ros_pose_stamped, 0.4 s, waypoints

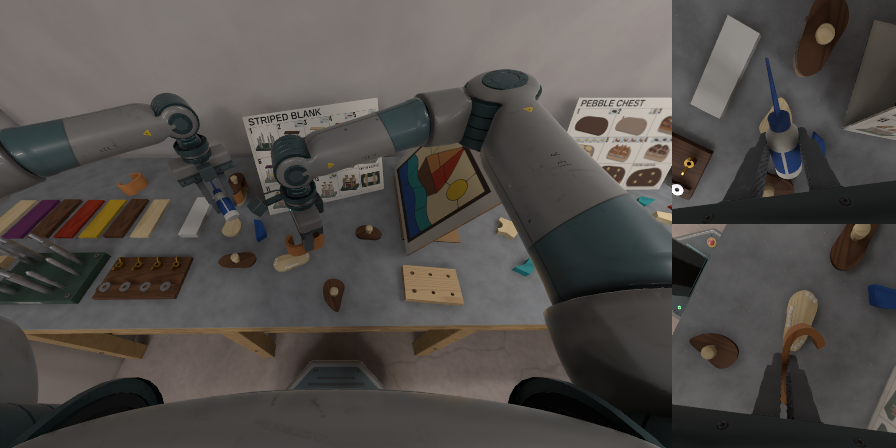R 452 75 84, 0 0 -100, 91 41 0, 7. L 581 326 98, -1 0 -100, 61 -79 0, 37. Base. Head 0 52. Camera 132 2 580, 62 0 -79, 0 -100 0
right_pose: {position: {x: 0.4522, y: 0.0750, z: 0.0841}, orientation: {x: -0.542, y: -0.840, z: 0.000, w: 0.000}}
right_gripper: {position: 0.0071}
left_pose: {position: {x: 0.5806, y: 0.3260, z: 0.0980}, orientation: {x: -0.946, y: -0.323, z: 0.003, w: 0.001}}
left_gripper: {position: 0.0367}
base: {forward: 0.0000, left: 0.0000, turn_left: 0.000}
head: {pan: 0.000, tilt: 0.902}

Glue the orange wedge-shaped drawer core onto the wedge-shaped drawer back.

right_pose: {position: {x: 0.4339, y: 0.1150, z: 0.0643}, orientation: {x: -0.542, y: -0.840, z: 0.000, w: 0.000}}
right_gripper: {position: 0.0002}
left_pose: {position: {x: 0.5806, y: 0.3259, z: 0.0984}, orientation: {x: -0.946, y: -0.323, z: 0.003, w: 0.001}}
left_gripper: {position: 0.0267}
base: {forward: 0.0000, left: -0.0001, turn_left: 0.000}
